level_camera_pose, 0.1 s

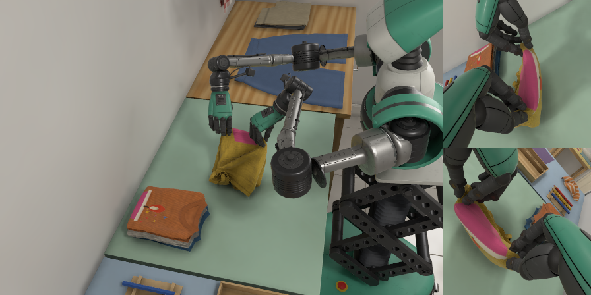R -33 907 1047, 0 100 0, 1 0 -100, 2, tips 16 37 126, 22 54 127, 4 53 127, -13 47 121, -27 49 110. L 81 909 1002, 0 100 -1, 100 0 9, 0, tips 14 -36 125, 20 -51 126, 5 -52 126, -13 -47 122, -28 -49 109. Base. Camera 1067, -4 68 73, 100 6 0
R492727512500600500501500400002t500500500i500500500m500500500r500500500l500500500 L520727500500600499600500509000t500500500i500500500m500500500r500500500l500500500 B500500500

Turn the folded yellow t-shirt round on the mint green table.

R492725511500600500499500400000t504534484i498480491m501489494 L520726498501600500600499507000t504466484i500518492m500509495
